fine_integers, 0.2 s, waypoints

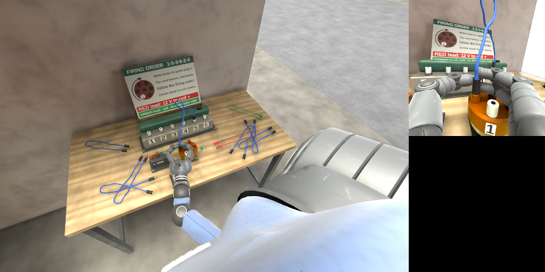R 655 -316 131, 84 -54 11, -54 -84 1, 6, tips 0 -17 158, 15 8 160, -15 15 159. Base. Head -38 50. Camera 111 -51 900, 51 -40 -76, -62 -78 0
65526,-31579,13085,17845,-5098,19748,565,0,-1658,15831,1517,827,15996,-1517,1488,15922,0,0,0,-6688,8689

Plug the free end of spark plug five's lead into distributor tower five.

65262,-31486,12008,17872,-5063,19713,0,0,166,14690,1517,-706,15090,-1517,-5,15149,-49,-14,2,-6648,8701
